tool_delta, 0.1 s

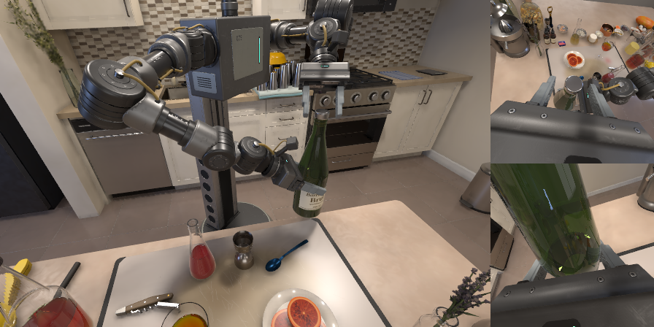R 179 387 496, 88 47 9, 10 0 -100, 81. L 172 190 502, -13 65 -75, -98 0 18, 62. Camera 535, -2 55 84, 100 3 0

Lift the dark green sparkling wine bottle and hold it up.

R503498498500500500490 L499500501500500500500
